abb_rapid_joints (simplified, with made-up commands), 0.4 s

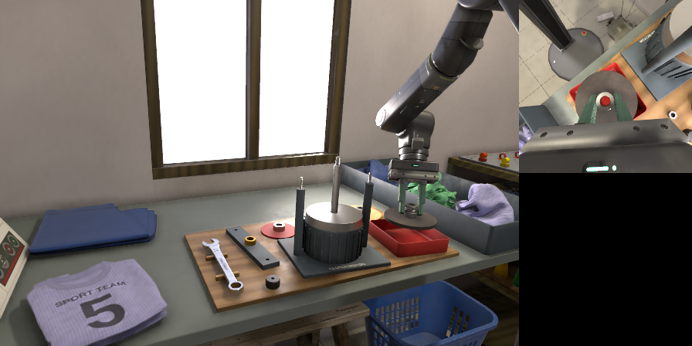R joints 11 58 73 15 74 23, 528 -101 100, -35 31 -88, 67 74 0, 31. Torso joints 501. Base. Camera -19 618 423, 85 -45 -28, -47 -88 2
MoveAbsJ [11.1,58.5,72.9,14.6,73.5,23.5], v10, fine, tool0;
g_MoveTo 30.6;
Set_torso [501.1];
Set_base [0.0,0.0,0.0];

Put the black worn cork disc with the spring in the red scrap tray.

MoveAbsJ [11.3,59.6,72.8,14.8,72.6,23.4], v30, fine, tool0;
g_MoveTo 0.0;
